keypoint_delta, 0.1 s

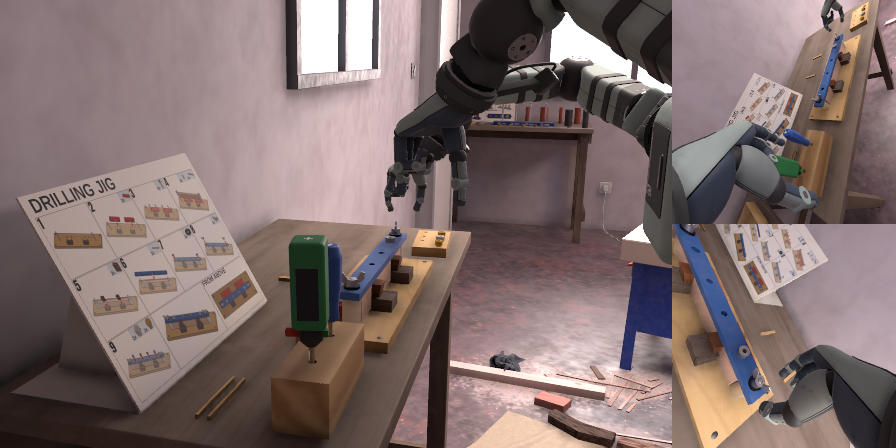R 136 294 1379, -2 100 0, -100 -2 -7, 25, tips 12 13 104, 12 65 105, 5 36 63, -8 34 55. L 105 148 781, 0 100 1, 69 1 -72, 48, tips 13 2 105, 12 -80 106, 5 -36 62, -9 -34 55. Base. Camera 432, 0 23 97, 100 0 0

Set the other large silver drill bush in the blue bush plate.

R527514548495499501505500497t500500500i500500500m500500499r500500500 L500500501497500503503500497t500499500i500501500m500500500r500500500 B500500500
